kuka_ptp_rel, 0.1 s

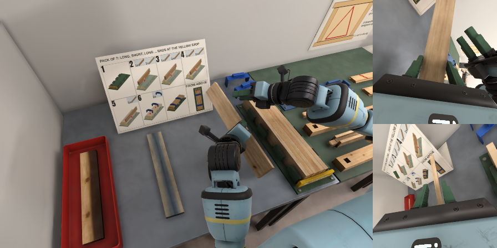R joints 55 15 -54 103 16 -65 -100, 553 26 189, 71 44 -56, 0 -79 -61, 32. L joints 13 6 -13 122 33 -63 38, 457 79 135, 65 -60 -47, 0 -61 79, 57. Torso joints 494. Base. Camera 97 390 699, 60 -22 -77, -33 -94 1

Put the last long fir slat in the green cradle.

R: PTP_REL {A1 -0.57, A2 -1.10, A3 -0.45, A4 -2.01, A5 -1.33, A6 1.84, A7 0.09}
L: GRIP(47.6)
